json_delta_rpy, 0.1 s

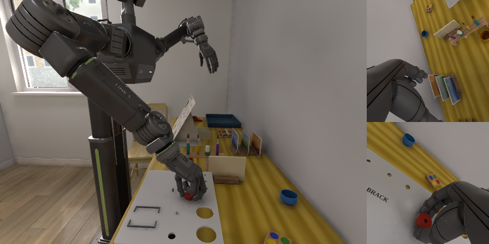R 408 -438 102, -1 -1 -100, 100 -4 -1, 22, tips 13 21 105, 20 55 106, 5 56 106, -8 33 55, -18 33 50. L 402 101 440, 6 47 -88, -56 74 36, 81, tips 13 10 103, 18 -89 104, 3 -90 105, -11 -90 102, -24 -88 86. Base. Camera 472 -848 406, -19 95 -25, 98 19 0

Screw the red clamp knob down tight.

{"right": {"position": {"x": 0.3, "y": -0.1, "z": -0.2}, "grip": 0.08, "thumb": {"thumb_x": -0.2, "thumb_y": 6.3, "thumb_z": -1.0}, "index": {"index_x": -0.8, "index_y": -1.3, "index_z": -0.7}, "middle": {"middle_x": 0.0, "middle_y": -1.9, "middle_z": -0.7}, "little": {"little_x": -0.1, "little_y": -0.2, "little_z": -1.0}}}
